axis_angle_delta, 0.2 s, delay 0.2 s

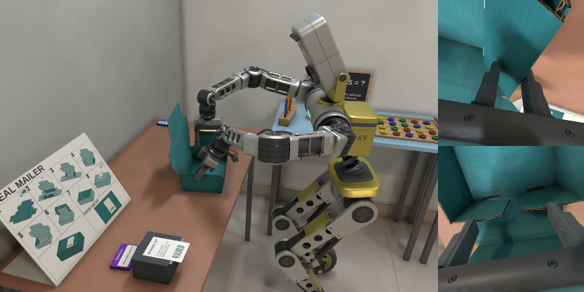R 513 -71 856, -5 0 -100, 100 -1 -5, 88. L 532 157 836, 53 -6 -85, 0 100 -7, 27. Base. Camera 361 1294 1565, 7 -88 -47, -100 -8 0

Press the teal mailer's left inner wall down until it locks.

right position: 0.0 0.0 -1.8; rotation: 0.12 -0.96 -0.26 0.3; gripper: 7.7
left position: 0.0 0.0 -0.1; gripper: 2.7
base: 0.0 0.0 0.0
